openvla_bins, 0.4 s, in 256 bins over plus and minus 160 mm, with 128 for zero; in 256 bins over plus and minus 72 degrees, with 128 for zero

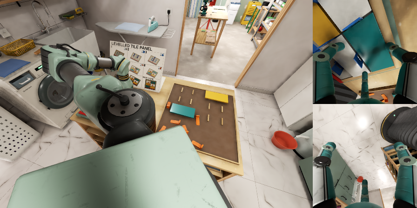R 461 565 14, 0 64 76, -33 -72 61, 142, tips 0 -82 147, 71 41 147, -71 41 147. L -191 -42 812, -3 71 70, 32 -66 68, 108, tips 0 63 147, 54 -31 147, -53 -31 147. Base. Head 71 50. Camera 643, 0 -64 -76

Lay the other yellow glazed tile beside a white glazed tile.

128 128 128 128 128 128 255 128 128 128 128 128 128 128 128 128 128 120 120 128 128 128 194 128 128 128 128 128 128 128 128 128 128 128 128 128 128
